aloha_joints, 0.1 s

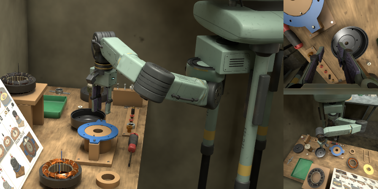R joints -44 108 73 127 66 92 -125, 549 -145 100, 0 0 -100, 63 -78 0, 37. Torso joints 599. Base. Camera 946 1387 768, -31 -88 -36, -95 31 6
[-0.767, 1.892, 1.277, 2.218, 1.143, 1.604, -2.184, 0.31, 0.599, 0.000, 0.000, 0.000]

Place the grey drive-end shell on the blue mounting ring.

[-0.754, 1.882, 1.303, 2.229, 1.170, 1.579, -2.187, 0.31, 0.599, 0.000, 0.000, 0.000]
